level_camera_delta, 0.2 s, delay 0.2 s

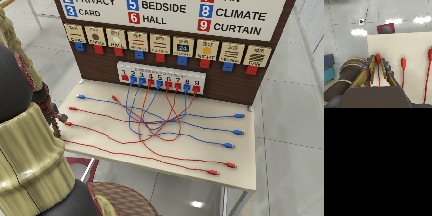R -462 798 555, -12 99 3, 24 0 97, 20. Camera 820, -1 74 67, 100 1 0

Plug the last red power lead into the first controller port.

R499501500500500500480
